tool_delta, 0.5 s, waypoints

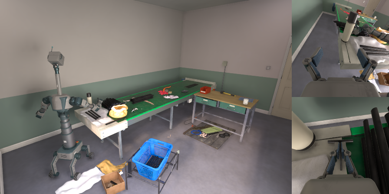R -908 1065 2639, -49 60 63, 80 1 60, 5. L -1368 870 2457, 80 22 56, 60 -20 -78, 96. Base. Camera 1236, 0 33 94, 100 1 0

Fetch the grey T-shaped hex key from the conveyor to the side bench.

R515499488500500500495 L500500500500500500500 B500500500
